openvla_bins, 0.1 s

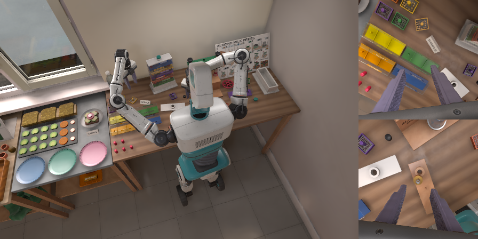R 90 -151 1500, 8 48 87, 89 35 -27, 50. L -324 -242 1468, 5 54 84, 57 -71 42, 53. Base. Camera 1391, -5 -54 -84

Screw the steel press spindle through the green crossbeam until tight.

129 136 140 127 122 117 100 128 128 128 128 128 128 105 128 128 128
